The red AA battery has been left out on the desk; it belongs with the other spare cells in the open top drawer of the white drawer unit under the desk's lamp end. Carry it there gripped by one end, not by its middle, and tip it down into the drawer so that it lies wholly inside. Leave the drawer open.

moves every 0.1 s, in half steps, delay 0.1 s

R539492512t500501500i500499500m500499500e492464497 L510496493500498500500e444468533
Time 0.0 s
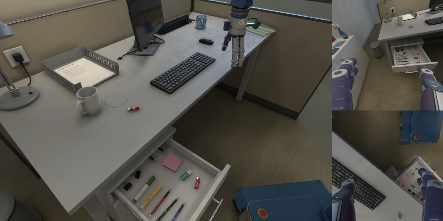C543 R566587424503600501510500400126t500425646i512574647m488574647e644514452 L558583248426548547563524574126t500575645i512426647m488426647e644491188

R546498500498498496500t500512500i500488500m500488500
R543498487504488498500
R504476518514478511500t500511499i500489499m500489499
R491486521516468512500t500507499i500490499m500490499 L512494491
R494498508518460509500t500506500i500489500m500489500
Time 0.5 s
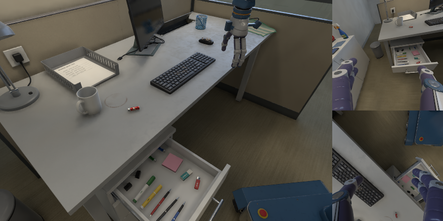C543 R563585424497600509525510404102t500439645i512559647m488559647e640499449 L558584247426549546562524575126t500575645i512426647m488426647e644491188

R496500499521456509500t500506500i500488500m500488500
R491496498523454510500t500506500i500488500m500488500
R488496499523454510500t500507500i500488500m500488500
R486496499522454507500t500508500i500488500m500488500
R481496498522452507500t500509500i500488500m500488500
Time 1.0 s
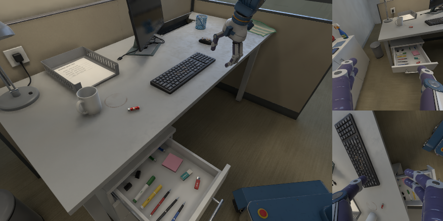C543 R557585423483595525557530424078t500447646i512543647m488543647e631485443 L558584247426549546562524575126t500575645i512426647m488426647e644491188

R477496497522452507500t500509500i500488500m500488500
R475498496521452506500t500509500i500488500m500488500
R474498495522452504500t500509500i500488500m500488500
R471498495522454504500t500511500i500489500m500489500
R468498493520454503500t500512500i500495500m500495500
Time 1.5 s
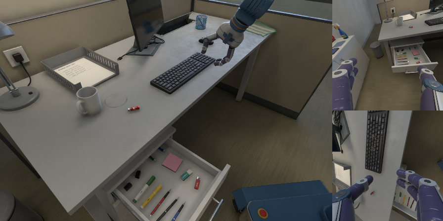C543 R546585420465588532581546464047t500461646i512525647m488525647e621476433 L558584247426549546562524575126t500575645i512426647m488426647e644491188

R466498492522452501500t500512500i500496500m500496500
R463498492523452503500t500512500
R463498492523452503500t500503499i500495499m500495499
R463498492523454503500t500510496i500490497m500490497
R463498492523454503500t500504499i500498499m500498499
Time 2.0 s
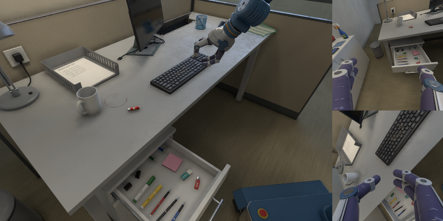C543 R534585416449580531586549514026t500475645i512519646m488519646e612473423 L558584247426549546562524575126t500575645i512426647m488426647e644491188

R462498491524454501500t500509498i500496499m500496499
R462498491524454501500t500499502i500506502m500506502
R460498489524452501500
R460498489524454501500
R460496489525454504500
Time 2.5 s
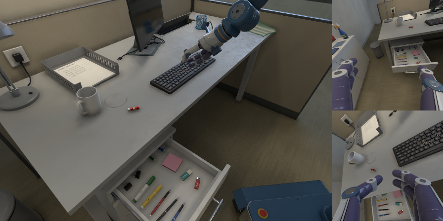C543 R521586411437574523569541559022t500480645i512519646m488519646e605474417 L558584247426549546562524575126t500575645i512426647m488426647e644491188

R460496489525454504500
R461494492525454504500
R462494491528456504500
R462492491528454504500
R463490489526456505500
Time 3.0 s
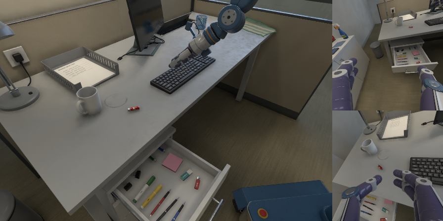C543 R509585407428568511535523591024t500479645i512520647m488520647e600477412 L558584247426549546562524575126t500575645i512426647m488426647e644491188

R463488489528456506500
R463486489528456506500
R467486487528456506500
R467486484528456506500
R467486484528456506500
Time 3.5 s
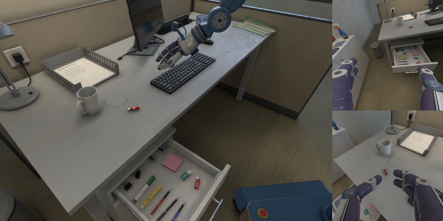C543 R496583403423564496493497600024t500479645i512520647m488520647e596480409 L558584247426549546562524575126t500575645i512426647m488426647e644491188

R469486484531458506500
R473486482531458506500
R476484482529460505500
R483488487525468504500
R493492490518480503500
